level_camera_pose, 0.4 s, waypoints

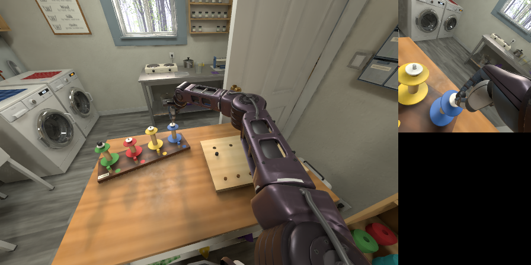R -140 380 570, -16 98 -8, -47 0 88, 6, tips 13 27 105, 13 53 105, 5 37 54, -9 35 49, -18 34 44. Base. Head -32 39. Camera 547, 0 64 77, 100 0 0
R465595393484598492453500588006t500500500i500500500m500500500r500500500l500500500 B500500500 E500500

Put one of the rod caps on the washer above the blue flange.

R465596393483598492453499588000t500508498i501492498r501499501l501499501
